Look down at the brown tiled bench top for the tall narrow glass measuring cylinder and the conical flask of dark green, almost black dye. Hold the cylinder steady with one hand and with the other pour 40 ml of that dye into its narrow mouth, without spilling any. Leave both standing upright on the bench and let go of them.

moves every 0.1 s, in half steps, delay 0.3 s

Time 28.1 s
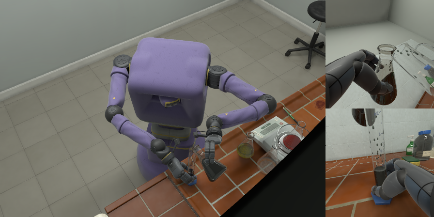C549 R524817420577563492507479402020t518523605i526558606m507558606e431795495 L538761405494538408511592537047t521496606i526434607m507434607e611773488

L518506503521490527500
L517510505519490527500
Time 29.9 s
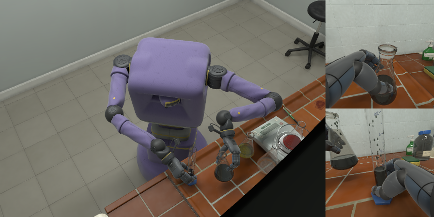C549 R524817420577563492507479402020t518523605i526558606m507558606e431796495 L559793419465573441433524570047t521496606i526434607m507434607e623781499

L503530509
L501514504500500500500
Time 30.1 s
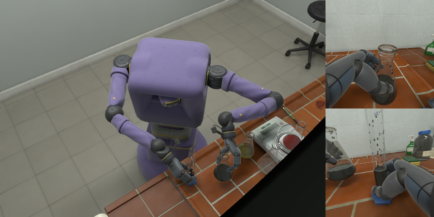C549 R524817420577563492507479402020t518523605i526558606m507558606e431796495 L560800423460573445429514569047t521496606i526434607m507434607e625783502

hold
hold
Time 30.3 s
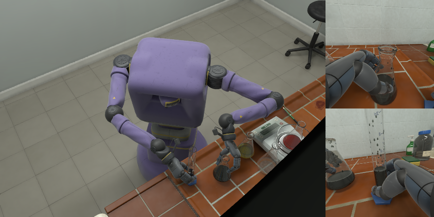C549 R524817420577563492507479402020t518523605i526558606m507558606e431796495 L561806425458573446428509569047t521496606i526434607m507434607e626785503

Rt499504499i500497499m500499500 Lt499473497i500518495m500511498
Rt500501500i500501500m500501500 Lt499500500i500499500m500499500
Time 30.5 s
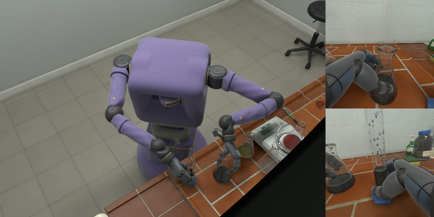C549 R524817420577563492507479402020t518523605i526558606m507558606e431796495 L561808425458573446428509569047t521496606i526434607m507434607e627785504

R497498503t500498500i500502500m500502500 Lt500502500i500498500m500498500
Rt500496500i500504500m500504500 Lt500504500i500496500m500496500
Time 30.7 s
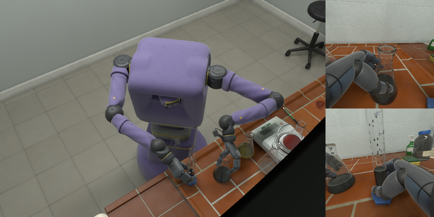C549 R524817420577563492507479402020t518523605i526558606m507558606e431796495 L561808425458573446428509569047t521496606i526434607m507434607e627785504

Rt499489500i500510500m500510500 Lt499506499i500490499m500490499
Rt499475500i500521500m500523500 L499496504t497515497i500480499m500476498
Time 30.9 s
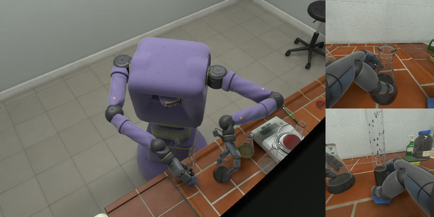C549 R524817420577563492507479402021t518522605i526559606m507559606e431796495 L561808425458573446428509569049t521497606i526433607m507433607e627785504

R498496506t499473500i500528500m500529500 Lt497513497i500479499m500477498
Rt500478499i500522500 Lt497508498m500485499
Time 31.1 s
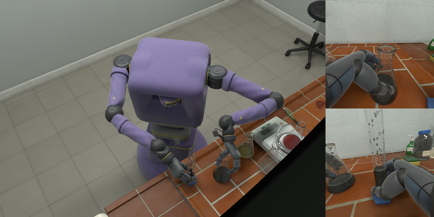C549 R524818420577563492507480402024t518521605i526561606m507561606e431796495 L561808425458573446428509569053t521500606i526431607m507431607e627785504

Rt500488498i500513500 Lt498501500m500494500
hold
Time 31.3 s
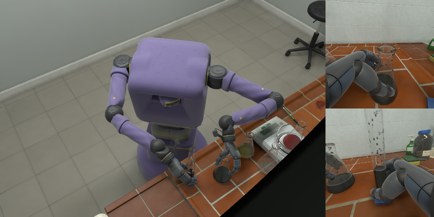C549 R524818420577563492507480402042t517512606i526569606m507569606e431796495 L561808425458573447428509569067t520505605i526422607m507422607e627785504

hold
hold
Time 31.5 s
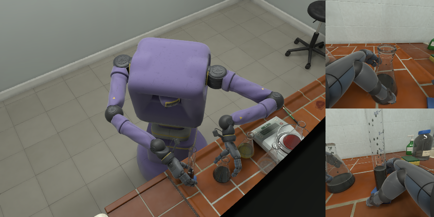C549 R524818420577563492507480402081t517492605i526589607m507589607e431796495 L561808425458573446428509569083t518513603i526408606m507408606e627785504

Rt500499500
Lt500499500
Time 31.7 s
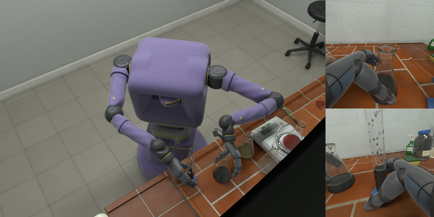C549 R524818420577563492507480402082t517490604i526592607m507592607e431796495 L561808425458573446428509569083t517512604i526408606m507408606e627785504

hold
hold
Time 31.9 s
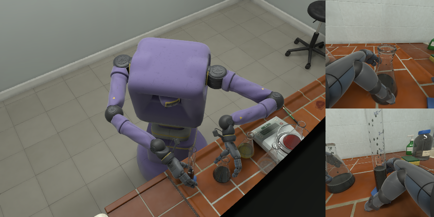C549 R524818420577563492507480402082t517490604i526592607m507592607e431796495 L561808425458573446428509569083t517512604i526408606m507408606e627785504

hold
hold
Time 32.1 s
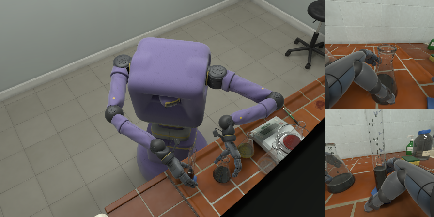C549 R524818420577563492507480402082t517489604i526592607m507592607e431796495 L561808425458573446428509569083t517511604i526408606m507408606e627785504

hold
hold
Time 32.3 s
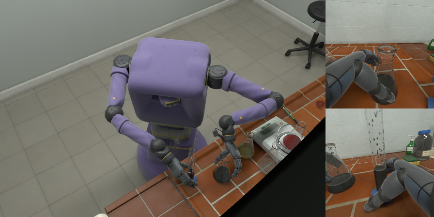C549 R524818420577563492507480402082t517489604i526592607m507592607e431796495 L561808425458573446428509569083t517511604i526408606m507408606e627785504

hold
R497496503 L499496504
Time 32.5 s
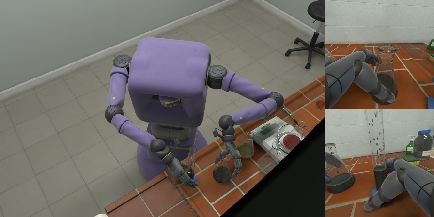C549 R524818420577563492507480402082t517489604i526592607m507592607e431796495 L561808425458573446428509569083t517511604i526408606m507408606e627785504

R496494505 L501494504
R494494505 L501492504
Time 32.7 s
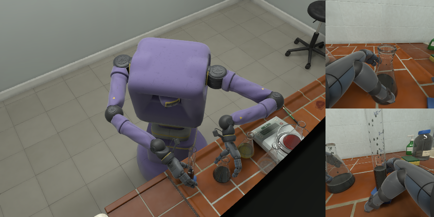C549 R524818420577563492507480402082t517489604i526592607m507592607e431796495 L561808425458573446428509569083t517511604i526408606m507408606e627785504

R488490505 L502484507
R480484502 L503472509
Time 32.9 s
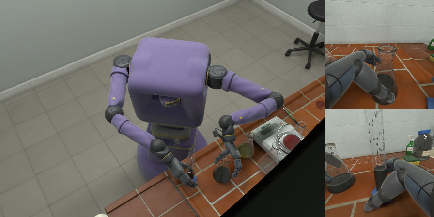C549 R523817420577563492507480402082t517489604i526592607m507592607e430796495 L562808425458573447428509569083t517511604i526408606m507408606e627785504

R472474502 L508456515
R461466503 L513442521
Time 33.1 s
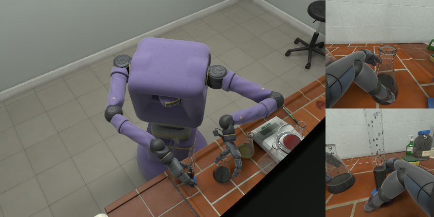C549 R523817420577563492507480402082t517489604i526592607m507592607e429795495 L562808425458573447428509569083t517511604i526408606m507408606e627785504

R451460504 L517430526
R444456504 L520428529
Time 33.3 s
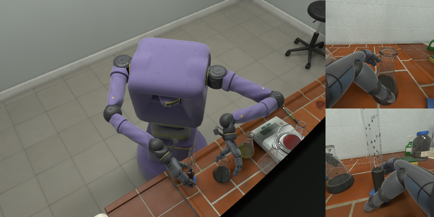C549 R521815420577563492507480402082t517489604i526592607m507592607e427794496 L562804426458573446428509569083t517511604i526408606m507408606e628784505

R444456504 L522428532
R448456505 L521430534e509482517
